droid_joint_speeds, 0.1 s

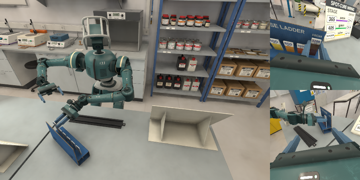R joints 44 84 -52 126 -37 19 -65, 442 -184 168, 52 82 -22, 84 -54 0, 110. L joints 79 22 -92 97 6 -50 -98, 611 -43 116, 86 -42 -29, -44 -90 -1, 29. Torso joints 351. Base. Camera 1051 521 751, -81 -16 -57, -21 98 2

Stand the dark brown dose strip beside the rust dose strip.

[-0.01, 0.01, 0.01, 0.01, 0.02, 0.00, -0.02, 0.00, -0.16, -0.02, -0.03, -0.08, -0.22, 0.05, 0.09, 0.81, 0.000, 0.000, 0.000, 0.00]
